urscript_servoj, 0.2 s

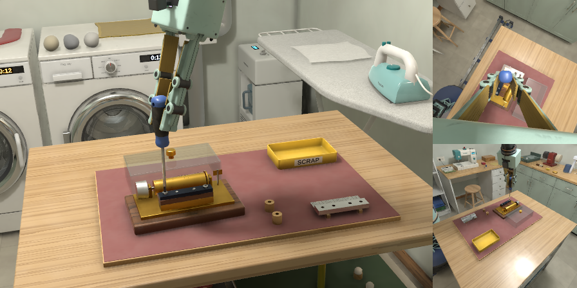R joints 45 31 103 28 44 -88, 655 -473 240, 30 15 -94, 39 -92 -3, 31. Torso joints 145. Camera 755 580 652, -17 -90 -41, -98 20 -3
servoj([0.7865, 0.5351, 1.7951, 0.4841, 0.7639, -1.5272])
rq_move(210)
set_torso([0.145])

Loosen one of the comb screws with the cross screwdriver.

servoj([0.7900, 0.5913, 1.6851, 0.4275, 0.9292, -1.8313])
rq_move(254)
